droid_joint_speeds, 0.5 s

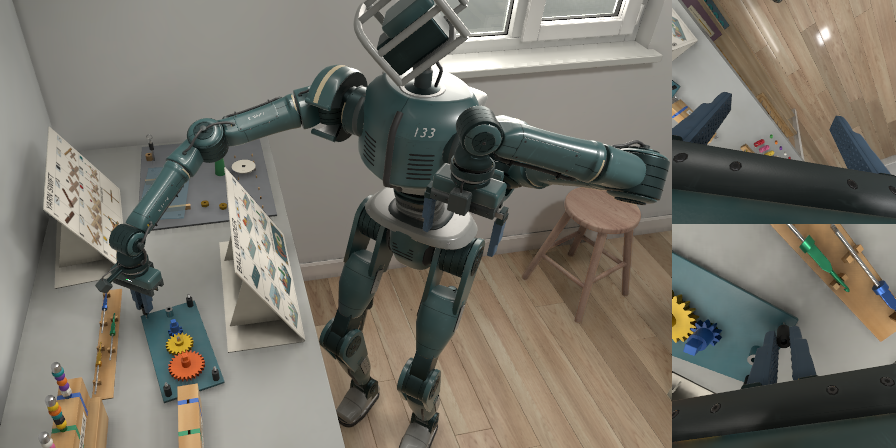R joints 77 41 -105 47 -81 66 -6, 564 -417 835, 0 0 -100, 19 -98 0, 14. L joints 139 57 -105 109 -56 107 -124, 358 260 1248, 0 0 -100, -4 100 0, 110. Torso joints 450. Base. Camera 1161 539 1932, -65 -43 -63, -57 82 2

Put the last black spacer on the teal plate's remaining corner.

[-0.06, -0.04, 0.01, -0.08, 0.01, -0.04, -0.04, 1.00, 0.00, 0.00, 0.00, 0.00, 0.00, 0.00, 0.00, 0.00, 0.000, 0.000, 0.000, 0.000]
